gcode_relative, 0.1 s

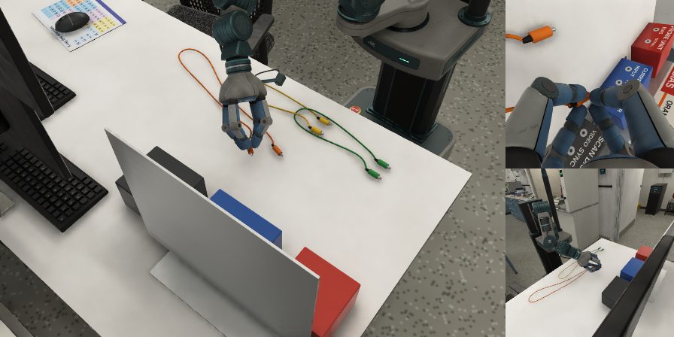R 699 1 84, 47 60 -65, 78 7 63, 12, tips 0 -19 157, 13 0 155, 0 12 155, -18 0 156. Camera 1213 536 994, -41 -42 -81, -68 73 -4

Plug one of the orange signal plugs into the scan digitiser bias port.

G91 G1 X6.9 Y-2.0 Z6.7 A-1.0 B-1.1 C-3.8 S0.0
M100 (thumb) 0.0 -0.9 0.0
M100 (index) 0.9 0.0 0.0
M100 (middle) 0.0 1.8 -0.2
M100 (ring) -2.0 0.0 0.0
